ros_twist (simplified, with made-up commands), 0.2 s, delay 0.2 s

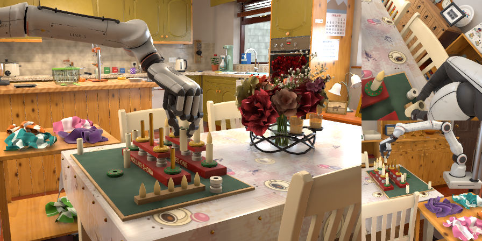R 783 73 939, 1 0 -100, 86 -50 1, 4, tips 21 48 176, 22 86 177, 10 62 91, -14 59 81, -31 59 73. Camera 695 -863 1136, 8 98 -18, 100 -9 -1

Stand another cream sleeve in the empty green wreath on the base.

twist: {linear: {x: -0.044, y: 0.016, z: -0.014}, angular: {x: -0.05, y: 0.00, z: -0.14}}
gripper: {position: 0.000}
thumb: {thumb_x: 0.000, thumb_y: 0.000, thumb_z: 0.000}
index: {index_x: 0.000, index_y: 0.000, index_z: 0.000}
middle: {middle_x: 0.000, middle_y: 0.000, middle_z: 0.000}
ring: {ring_x: 0.000, ring_y: 0.000, ring_z: 0.000}
little: {little_x: 0.000, little_y: 0.000, little_z: 0.000}
